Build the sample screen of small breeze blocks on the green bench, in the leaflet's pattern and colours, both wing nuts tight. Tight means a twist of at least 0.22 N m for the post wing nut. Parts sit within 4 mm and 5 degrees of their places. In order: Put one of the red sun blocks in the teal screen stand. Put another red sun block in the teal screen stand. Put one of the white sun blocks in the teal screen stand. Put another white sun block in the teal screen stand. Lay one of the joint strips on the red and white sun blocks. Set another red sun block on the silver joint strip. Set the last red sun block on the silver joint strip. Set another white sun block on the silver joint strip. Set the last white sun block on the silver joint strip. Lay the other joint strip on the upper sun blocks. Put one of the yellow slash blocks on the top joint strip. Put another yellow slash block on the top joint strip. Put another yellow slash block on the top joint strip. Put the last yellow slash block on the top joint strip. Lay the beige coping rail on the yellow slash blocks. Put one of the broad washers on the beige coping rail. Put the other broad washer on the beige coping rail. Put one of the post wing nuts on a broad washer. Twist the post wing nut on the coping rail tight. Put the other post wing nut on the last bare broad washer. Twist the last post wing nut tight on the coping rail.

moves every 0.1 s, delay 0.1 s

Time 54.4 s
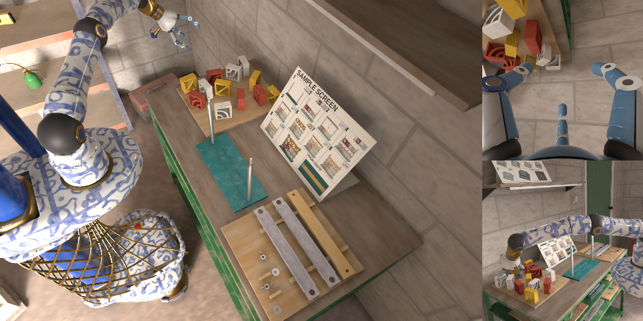C554 R441691561563575518512468594099t500442647i550529647m450529647e383634471

B509533488
B508528490
B506522493
B504516495
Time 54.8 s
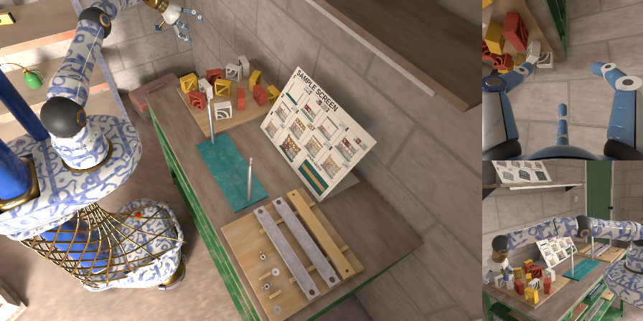C554 R443691573564575516515468593099t500442647i550529647m450529647e383634485

B503510496
hold
hold
hold
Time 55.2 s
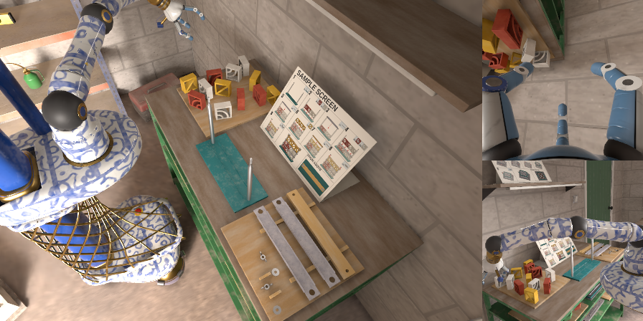C554 R444691577564575515516468593099t500442647i550529647m450529647e383634489

hold
hold
hold
R503503490498498503500t500505500i498499500m502499500
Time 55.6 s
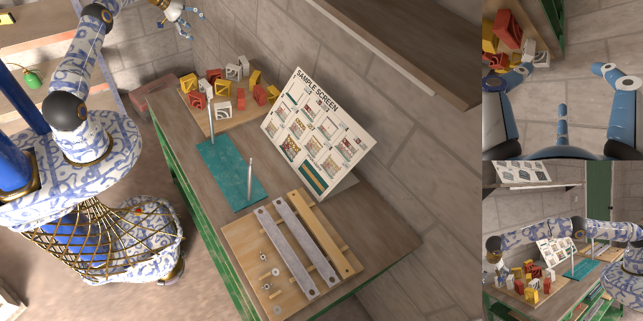C554 R444691577564575515516468593099t500442647i550529647m450529647e383634489

R506507478496497506500t500511500i493496500m507496500
R509510465493495510500t500513500i490494500m510494500
R511514455490493513500i490494500m510494500
R513517447489491516500t500504500i491495500m509495500
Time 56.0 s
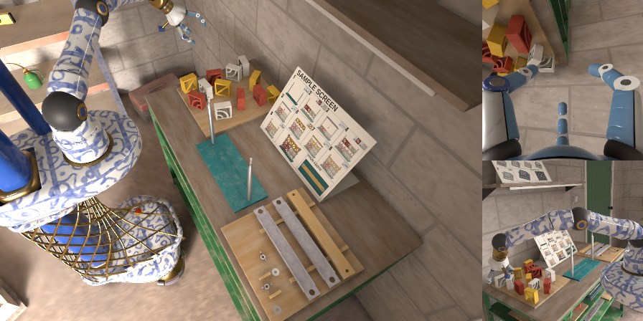C554 R447694568557581513514475596084t500451647i544525647m456525647e384623486

R514518443488491517500t500504500i496498500m504498500
R515518442488491517500i496498499m504498499
R515519442487491518500t500512498i486492497m514492497
R514519445488492517500t500503499i497498499m503498499
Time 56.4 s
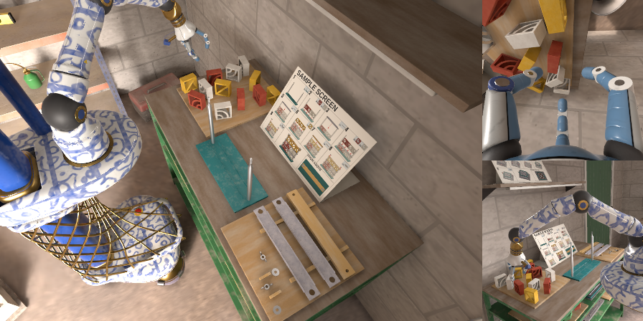C554 R452702543535593505504493600069t500457647i537521647m463521647e395609475

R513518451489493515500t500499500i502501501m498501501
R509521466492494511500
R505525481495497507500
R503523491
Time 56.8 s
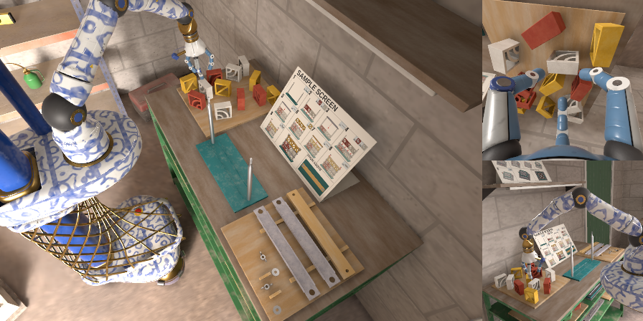C554 R457711523515599494492508599063t500460646i534520647m466520647e409608469

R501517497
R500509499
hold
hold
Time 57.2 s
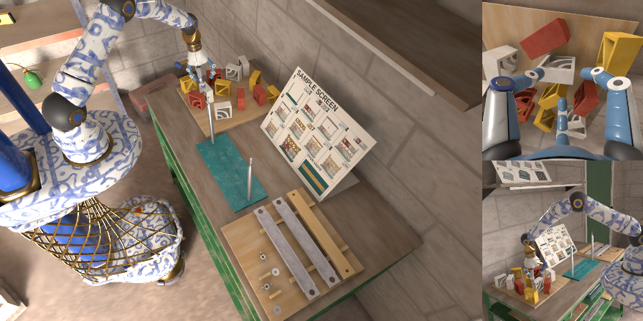C554 R457719521513599492491509599065t500459646i535520647m465520647e411612470

hold
hold
R501500491
R502500481
R503499481
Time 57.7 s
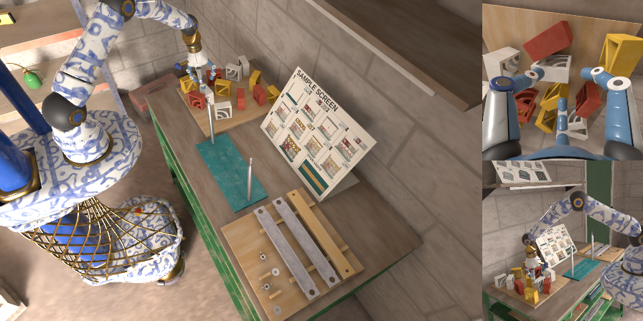C554 R458719518513599492491509599065t500459646i535520647m465520647e411611470

R502499486
R501499492
hold
hold
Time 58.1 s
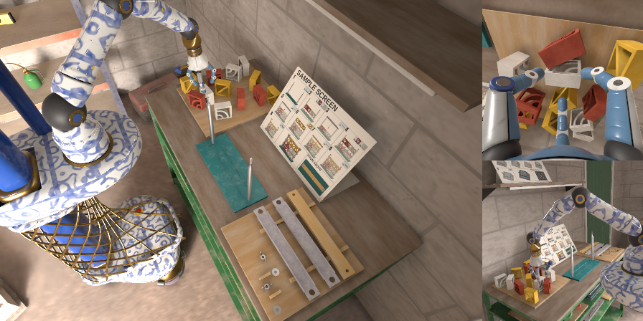C554 R459719513513599492491509599065t500459646i535520647m465520647e412607467

R500500500
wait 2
R501490501500503500500
R501482504501507500500
R502486509503518499500
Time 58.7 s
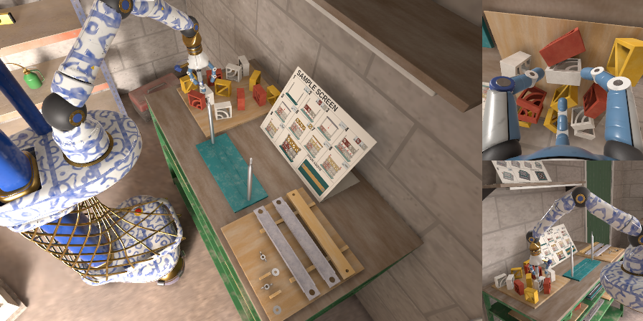C554 R459716513513599492495509599065t500459646i535520647m465520647e411606466

R504493515505529498500
R505497518505534498500
R504498518505535497500
R504498518506535497500
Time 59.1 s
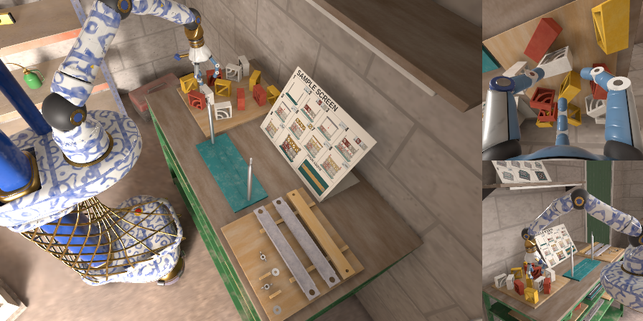C554 R460713520511599493538502592065t500459646i535520647m465520647e410609469

R504497518506534497500
R504497518505534497500
R505498518506535497500
R505498518506534497500
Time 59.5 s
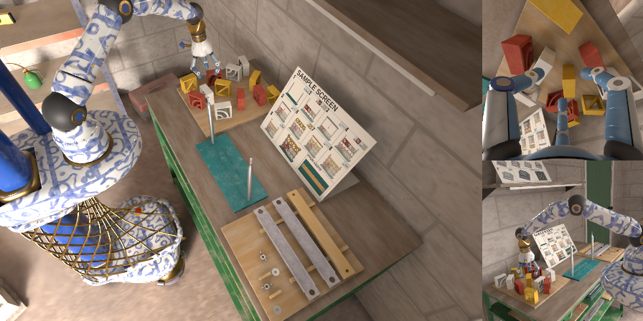C554 R462712528512599494580494560065t500459646i535520647m465520647e408615474

R504497518506534497500
R504497519506535497500
R504498518506535497500
R505498518506534497500
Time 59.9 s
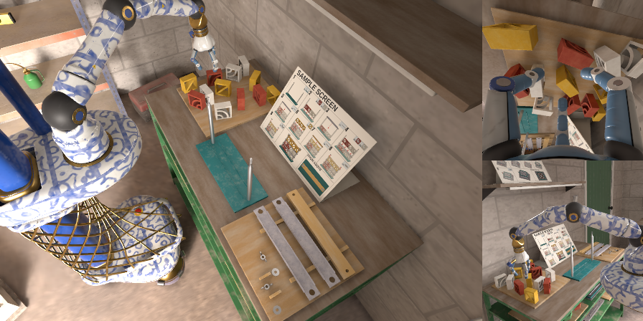C554 R464711536513599496599488509065t500459646i535520647m465520647e407622479

R504499517505533497500
R503509514504527498500
R502518510504519498500
R502519505503509499500
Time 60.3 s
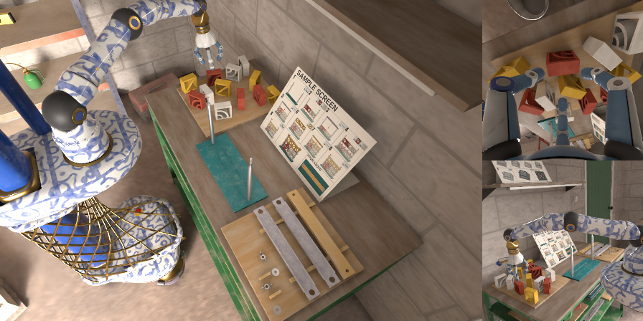C554 R465713543514599496592486464065t500459646i535520647m465520647e409633482

R501515502501502500500
R500509500
hold
hold
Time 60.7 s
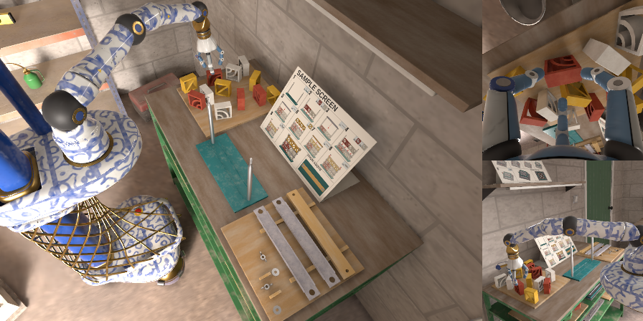C554 R466719544514599496590486459065t500459646i535520647m465520647e410638483

hold
hold
R502500503500493500500
R504500505500486500500
R503500503500489500500
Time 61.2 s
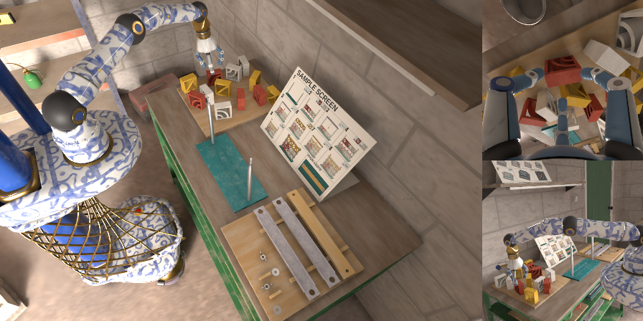C554 R466719544514599497592486464065t500459646i535520647m465520647e410638483

hold
hold
hold
hold
R500494499
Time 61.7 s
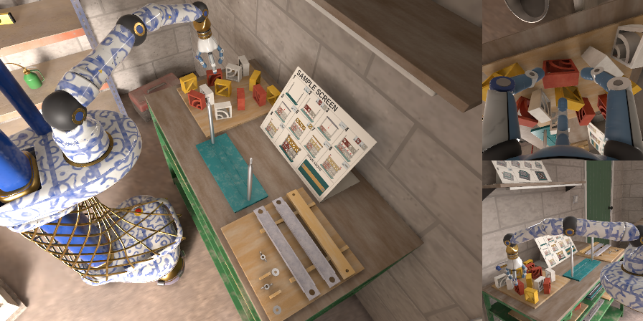C554 R467719545514599498595486473065t500459646i535520647m465520647e411639483

R500488500
R500488500
R500491500
R500495499
